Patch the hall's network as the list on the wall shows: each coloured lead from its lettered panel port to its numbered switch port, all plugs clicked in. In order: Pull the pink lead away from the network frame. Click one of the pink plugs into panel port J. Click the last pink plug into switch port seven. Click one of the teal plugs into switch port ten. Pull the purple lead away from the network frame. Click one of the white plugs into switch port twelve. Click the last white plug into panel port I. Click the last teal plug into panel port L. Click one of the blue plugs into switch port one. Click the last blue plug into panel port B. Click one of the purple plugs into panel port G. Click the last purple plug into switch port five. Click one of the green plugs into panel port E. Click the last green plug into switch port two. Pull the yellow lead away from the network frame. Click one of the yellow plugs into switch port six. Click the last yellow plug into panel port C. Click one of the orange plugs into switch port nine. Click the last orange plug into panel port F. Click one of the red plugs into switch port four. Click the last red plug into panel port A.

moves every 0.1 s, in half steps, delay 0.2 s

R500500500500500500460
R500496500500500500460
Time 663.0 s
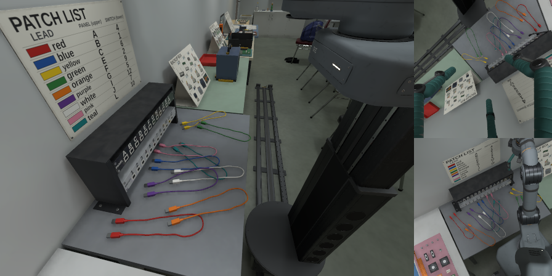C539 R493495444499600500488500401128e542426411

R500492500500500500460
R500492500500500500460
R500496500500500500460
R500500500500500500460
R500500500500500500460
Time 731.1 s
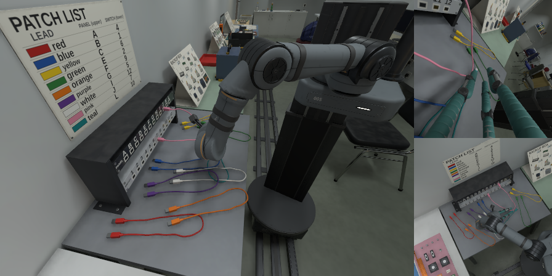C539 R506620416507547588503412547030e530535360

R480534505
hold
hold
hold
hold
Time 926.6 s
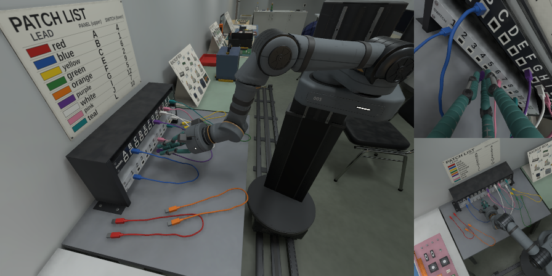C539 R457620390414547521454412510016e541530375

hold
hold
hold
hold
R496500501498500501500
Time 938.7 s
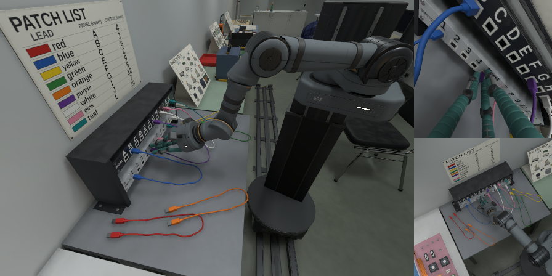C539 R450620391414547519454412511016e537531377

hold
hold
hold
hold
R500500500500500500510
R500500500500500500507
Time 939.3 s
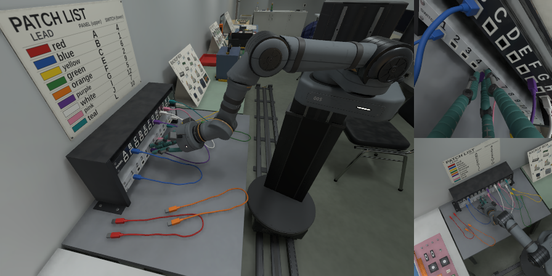C539 R450620391414547519454412511016e537531378

hold
hold
R507496498
R526486494
R550474488
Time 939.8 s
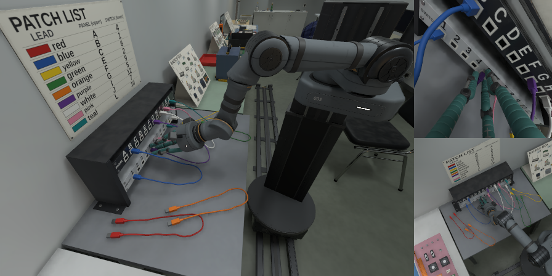C539 R451620391414547519454412511023e538531377

R572460483
R585454480
R589450481
R589452481
R587454483
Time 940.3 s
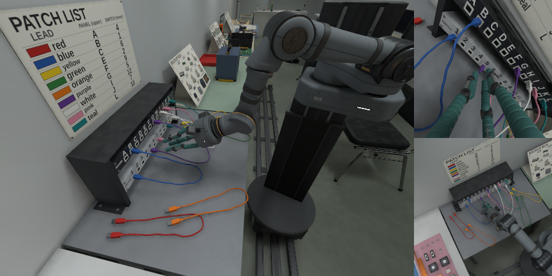C539 R470610387414548518454412511023e550518374

R577462488500498498496
R558476498500496498500
R540492512502490499500
R528508528503480497500
R525516539503472495500
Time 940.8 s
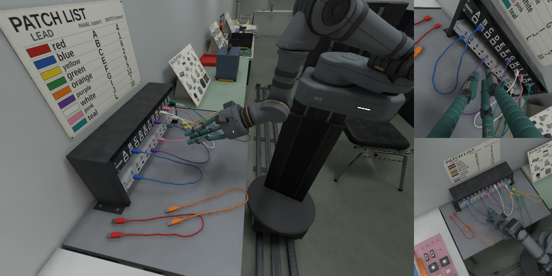C539 R488601385414548515452412508019e562507375

R525520548504468493500
R526522552502466490500
R528524552502464490500
R532524553502462492500
R538522553502462492500
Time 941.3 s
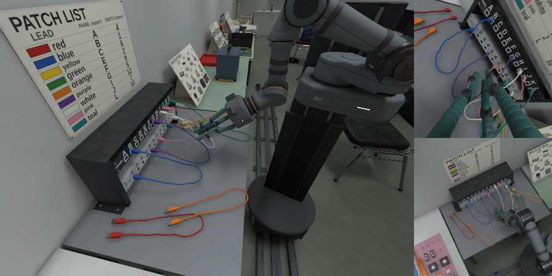C539 R495606397416554493447416491019e560508402

R547522551502462492500
R554522549504462493500
R560522548504462491500
R568522548504462491500
R572522549502462490500
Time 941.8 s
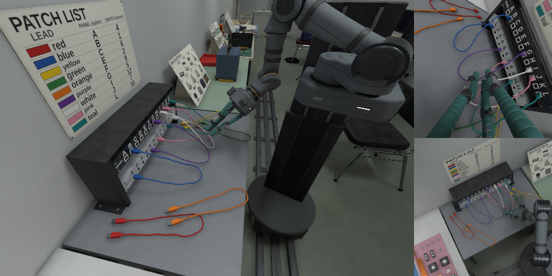C539 R506611409425559470448419472019e565509425

R573522547504464491500
R573524547504464491500
R575524548504462491500e483500609
R574524550504462491500e466492650
R579522557505458489500
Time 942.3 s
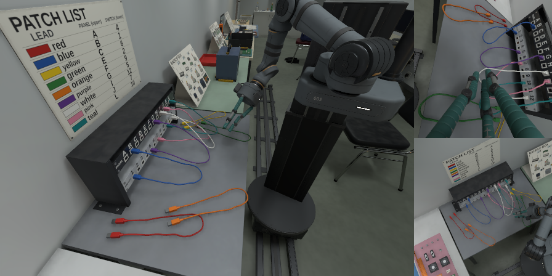C539 R526618421444565449456424452019e572512447

R584520560504458491500
R566516548504468493500
R539520524504478493500
R517536513501488494500
R506540510500494498500
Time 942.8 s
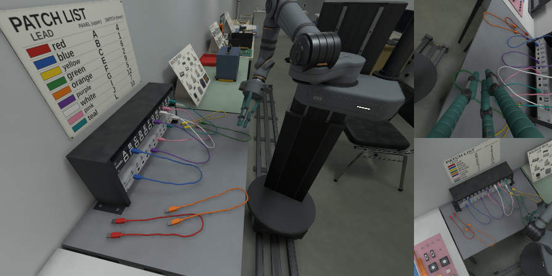C539 R542623433465570438467429438019e570513468

R503524505
hold
hold
hold
R503524503500500498500
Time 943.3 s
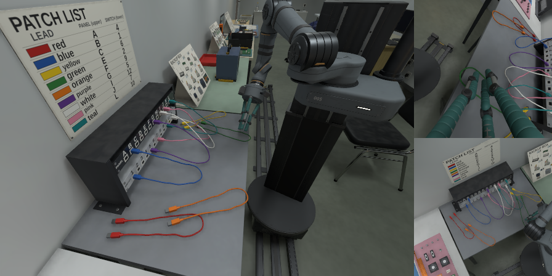C539 R543628434467571437468429437019e569518470

R507546504
R506546508
R508534517
R515518537
R523504555
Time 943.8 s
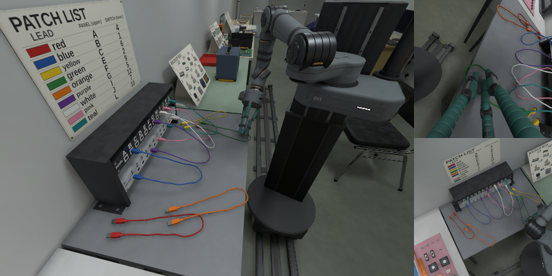C539 R544636435468571437468429437019e569525473

R529500567
R530500567
R538500561
R546500555
R557500545
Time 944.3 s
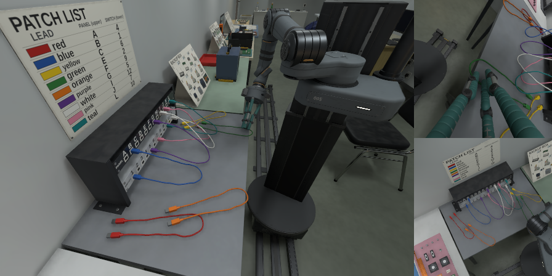C539 R553637452468571437468429437019e576528483

R563502536
R563506530
R561512530
R557518529
R553522526
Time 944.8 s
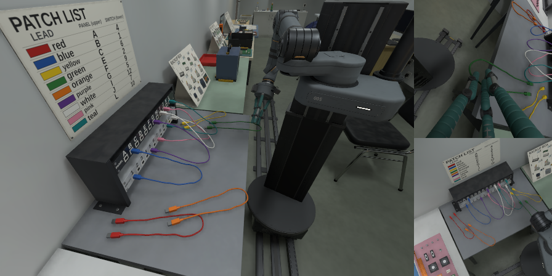C539 R567638461467571437468429437019e587529488

R553524526
R551522525
R549522525
R542520521
R525512515
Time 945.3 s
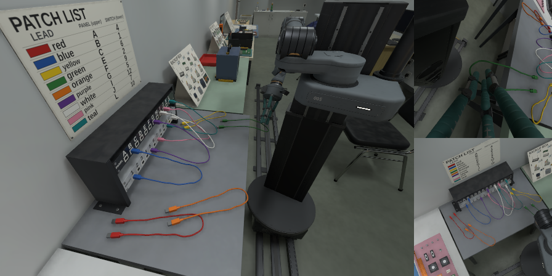C539 R583644469467571437468429437019e600538495

hold
hold
hold
hold
hold
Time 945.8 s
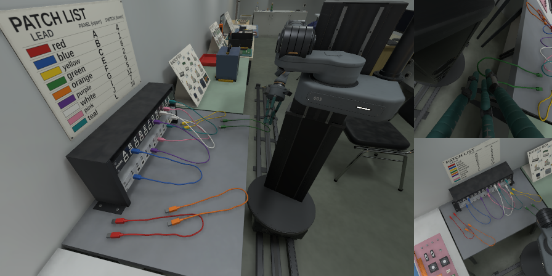C539 R586646471468571437467429437019e602539496

R500474500500500500507
R498446500
R498424500502502499500
R495418497500504498506
R484436492503510497500
